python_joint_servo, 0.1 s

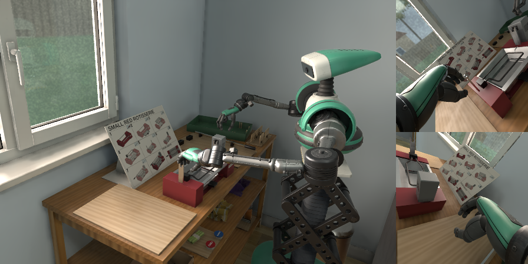R joints 16 62 -10 118 71 -58 6, 481 -240 178, 7 21 -97, 89 43 16, 33, tips 15 22 124, 23 71 125, 7 71 125, -10 40 66, -21 39 60. L joints 48 82 -52 98 132 -33 -57, 534 328 202, 31 -29 -90, -68 59 -43, 26, tips 15 -39 125, 21 -80 126, 4 -80 125, -12 -81 122, -28 -83 109. Torso joints 291. Base. Camera 277 1390 789, 20 -91 -37, -97 -24 5
right.servo_j([0.278, 1.082, -0.181, 2.054, 1.244, -1.004, 0.101])
right.gripper.move(0.033)
right.move_thumb(0.015, 0.022, 0.124)
right.move_index(0.023, 0.071, 0.125)
right.move_middle(0.007, 0.071, 0.125)
right.move_ring(-0.010, 0.040, 0.066)
right.move_little(-0.021, 0.039, 0.060)
left.servo_j([0.829, 1.433, -0.899, 1.703, 2.308, -0.583, -0.989])
left.gripper.move(0.026)
left.move_thumb(0.015, -0.039, 0.125)
left.move_index(0.021, -0.080, 0.126)
left.move_middle(0.004, -0.080, 0.125)
left.move_ring(-0.012, -0.081, 0.122)
left.move_little(-0.028, -0.083, 0.109)
torso.move(0.291)
base.move(0.000, 0.000, 0.000)

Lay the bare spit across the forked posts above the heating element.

right.servo_j([0.244, 1.116, -0.140, 1.920, 1.484, -1.017, -0.276])
right.gripper.move(0.028)
right.move_thumb(0.016, 0.027, 0.124)
right.move_index(0.023, 0.069, 0.125)
right.move_middle(0.007, 0.069, 0.125)
right.move_ring(-0.010, 0.041, 0.066)
right.move_little(-0.021, 0.040, 0.059)
left.servo_j([0.830, 1.433, -0.899, 1.703, 2.306, -0.583, -0.987])
left.move_index(0.021, -0.081, 0.126)
left.move_ring(-0.013, -0.080, 0.122)
left.move_little(-0.028, -0.082, 0.110)
